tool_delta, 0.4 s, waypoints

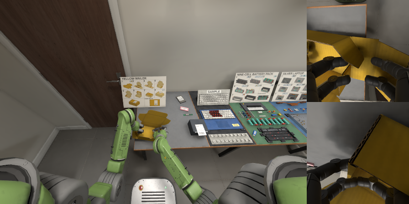R 51 774 380, 3 69 73, -97 19 -13, 8, tips 19 -12 131, 18 12 130, -18 4 131, -18 -7 130. L -132 718 347, 6 99 16, -100 5 2, 38, tips 13 31 145, 18 -23 130, -18 -20 130, -18 20 130. Base. Camera 811, 0 75 66, 100 0 0

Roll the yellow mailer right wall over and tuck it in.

R505500503500500500492t500504498i500498499m500495497r500505498 L496510492509518502537t505525501i500489501m500488500r500512500 B500500500
